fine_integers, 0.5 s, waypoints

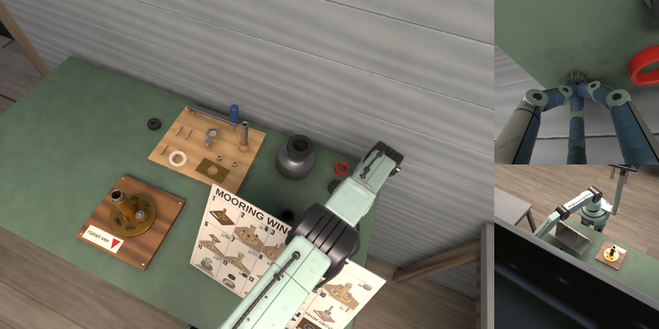R 752 -257 27, 40 -13 -91, 70 68 21, 0, tips 0 -6 146, 6 5 146, -7 5 147. Base. Camera 144 -37 867, 48 18 -86, 40 -92 4
75246,-25732,2701,11018,24716,604,0,0,-572,14626,606,491,14619,-690,464,14676,0,0,0

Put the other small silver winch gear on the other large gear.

71532,-24578,2271,11793,26424,416,0,0,438,14119,-592,-339,13899,611,-328,13877,-22,17,0
